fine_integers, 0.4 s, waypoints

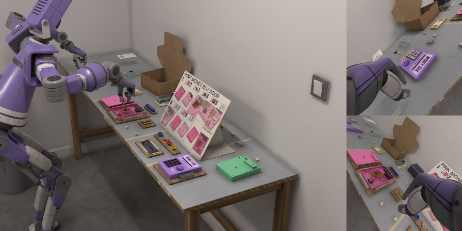R 403 -343 172, 0 0 -100, 91 42 0, 6, tips 15 31 124, 15 62 125, 7 43 74, -10 40 66. L 422 491 71, 0 -1 -100, -97 23 0, 7, tips 15 -31 125, 16 -63 125, 6 -43 74, -10 -40 66. Base. Camera -331 -2338 1122, 40 81 -44, 90 -44 0
40262,-34304,17214,-16904,-26422,-35,626,1491,3137,12440,1529,6212,12534,658,4313,7432,-992,4030,6574,42189,49119,7077,19531,-24571,73,715,1527,-3081,12456,1553,-6256,12550,626,-4336,7422,-995,-4023,6586,0,0,0

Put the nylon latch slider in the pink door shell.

40260,-34302,17219,-16905,-26423,-25,601,1527,3145,12442,1495,6208,12530,612,4324,7394,-993,4067,6552,41925,59588,5649,22561,-21799,17,731,1540,-3061,12485,1542,-6240,12547,615,-4344,7402,-994,-4013,6567,-4,-24,0
